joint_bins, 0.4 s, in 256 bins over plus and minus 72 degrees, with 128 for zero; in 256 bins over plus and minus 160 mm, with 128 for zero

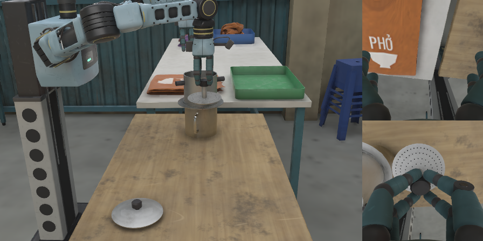R joints 117 41 -111 76 -70 93 -55, 551 -262 248, 1 0 -100, -7 -100 0, 1, tips 20 -9 131, 19 9 130, -19 9 130, -19 -11 131. L joints 120 51 -104 98 -72 98 -38, 475 236 269, 2 2 -100, 11 -99 -2, 112, tips 19 79 123, 19 -79 124, -19 -78 124, -19 78 124. Torso joints 621. Base. Camera 558 -1418 557, -7 93 -36, 100 6 -3

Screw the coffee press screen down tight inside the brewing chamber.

133 109 137 114 134 140 112 4 128 128 128 128 128 128 128 128 128 128 128 128 128 128 128 128 128 128 128 255 128 128 128 128 128 128 128 128 128 128 128 128 128 128 128 128
